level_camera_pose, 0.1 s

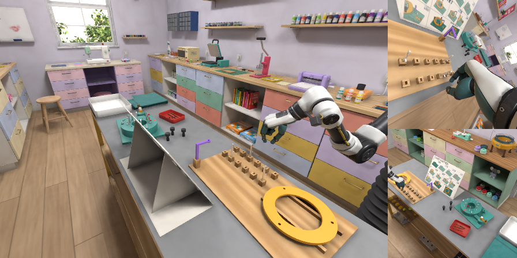R 306 384 645, -2 98 18, -97 -6 23, 4, tips 15 33 125, 15 61 125, 6 44 74, -10 40 66, -21 39 59. Base. Camera 504, 0 46 89, 100 -1 0
R576596411498598518403494523004t500500500i500500500m500500500r500500500l500500500 B500500500

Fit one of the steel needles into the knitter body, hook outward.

R571596413500599512415493553004
